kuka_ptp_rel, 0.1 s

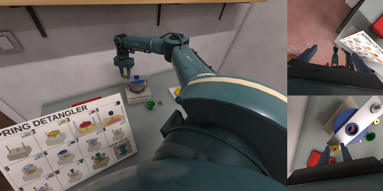R joints 98 53 -106 58 -81 85 75, 552 -465 187, 1 1 -100, -95 -32 -1, 34. L joints 131 42 -112 90 -60 97 -136, 464 230 390, 0 0 -100, 0 -100 0, 110. Torso joints 461. Base. Head -51 41. Camera 82 -66 556, 47 -58 -66, -78 -63 0

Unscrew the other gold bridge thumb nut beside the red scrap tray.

R: PTP_REL {A1 0.03, A2 0.17, A3 0.04, A4 0.09, A5 0.08, A6 -0.03, A7 11.86}
L: PTP_REL {A1 0.05, A2 0.01, A3 0.01, A4 0.08, A5 0.01, A6 0.01, A7 0.06}
